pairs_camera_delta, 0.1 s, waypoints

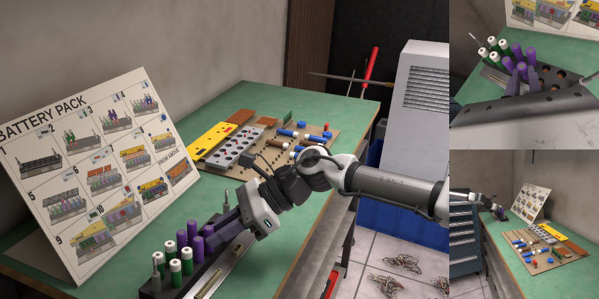R -21 157 792, -81 56 18, -11 -45 89, 17. Base. Camera 557, 0 -89 -45

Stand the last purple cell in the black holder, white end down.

position x=+0 y=+2 z=+1 grip=-8 | base forward=+0 left=+0 turn_left=+0.0
